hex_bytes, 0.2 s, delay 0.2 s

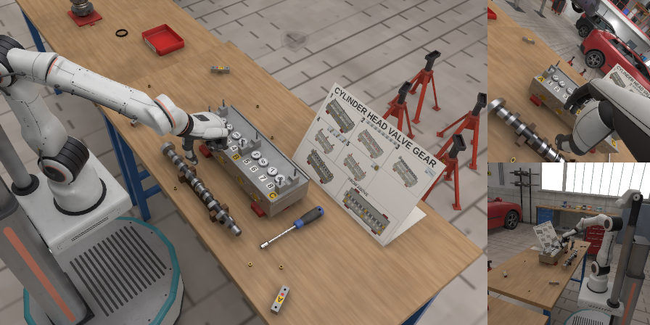R -120 1031 930, 1 100 0, 72 -1 69, 63, tips 21 23 177, 34 107 178, 9 107 178, -14 57 94, -30 55 84. Base. Camera 1178, 0 76 65, 100 0 0

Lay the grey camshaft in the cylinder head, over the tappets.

7F87498EE8047E479DA597FC8C97ED7FA7A47F98007A97EC80B80D7E17FB80A7E9800800800
